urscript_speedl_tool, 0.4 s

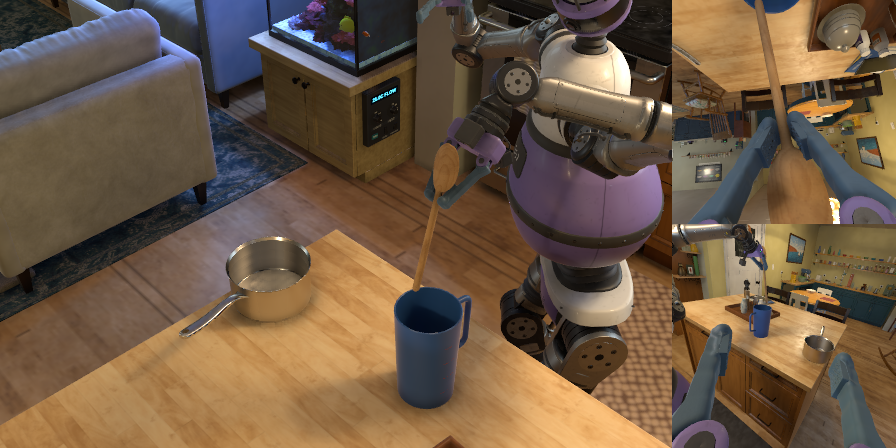R 220 789 1798, -28 7 -96, -95 12 29, 100. L 134 768 1064, -58 65 -49, 71 11 -69, 9. Camera 1203, -2 61 79, 100 4 0

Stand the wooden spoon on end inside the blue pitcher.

speedl(in_tool([0.000, 0.000, 0.000, 0.00, 0.00, 0.00]), a=5) # right
rq_move(0) # right
speedl(in_tool([0.014, 0.004, -0.009, -0.05, -0.02, 0.23]), a=5) # left
rq_move(254) # left
